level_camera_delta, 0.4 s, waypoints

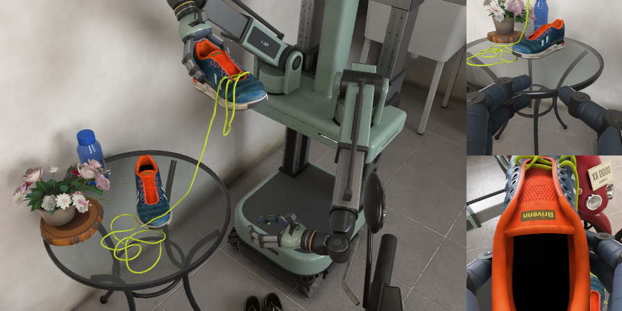R -48 578 1044, 44 69 -57, -80 1 -60, 73, tips 0 -48 146, 12 43 147, -12 42 146. L 75 984 863, -85 21 49, 50 0 87, 29, tips 0 24 145, 12 -22 146, -12 -22 146. Camera 1758, 0 64 77, 100 -1 0

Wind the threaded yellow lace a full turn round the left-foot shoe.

R518415478489491492485t500526496i500477497m500478497 L500500500500500500501t500500500i500500500m500500500
